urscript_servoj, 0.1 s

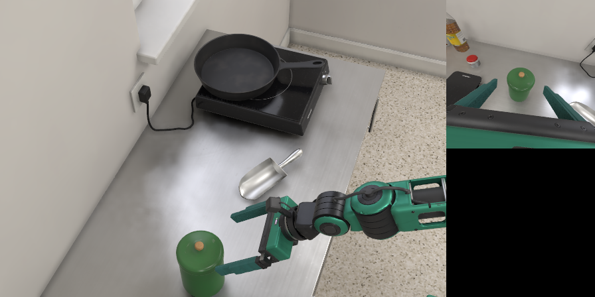R joints -49 -11 -33 123 10 16 -1, 818 21 201, 74 12 -66, 13 -99 -3, 128. Camera 538 654 1377, 26 -58 -77, -93 -37 -4
servoj([-0.8504, -0.1964, -0.5779, 2.1495, 0.1745, 0.2797, -0.0097])
rq_move(0)

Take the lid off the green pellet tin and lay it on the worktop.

servoj([-0.8486, -0.1467, -0.5953, 2.1469, 0.1476, 0.2375, -0.0215])
